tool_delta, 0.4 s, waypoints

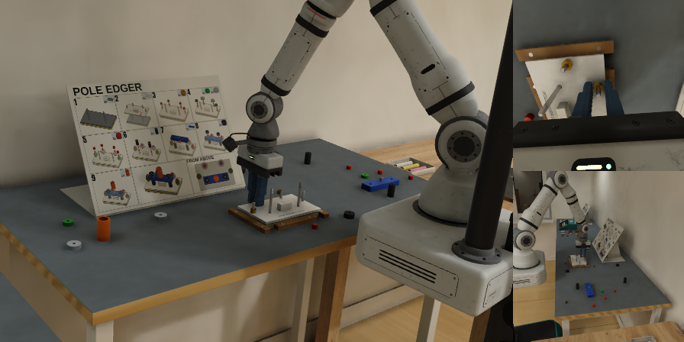R 48 580 1482, 0 100 0, -63 0 78, 17. Base. Camera 614, 3 33 95, 100 -8 0

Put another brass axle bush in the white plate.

R500500491500500500505 B500500500
